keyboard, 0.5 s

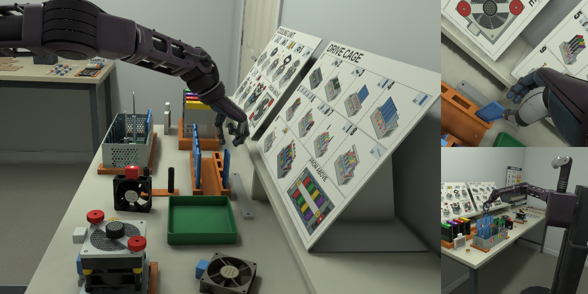R 41 314 835, -3 100 0, 99 3 10, 17, tips 13 25 105, 20 54 105, 6 54 105, -9 34 55, -18 33 49. Base. Camera 458, 2 37 93, 100 -6 0

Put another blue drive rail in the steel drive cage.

> d2 f29 w1 x10 thumb 0 5 0 index -1 -7 0 middle 0 -4 0
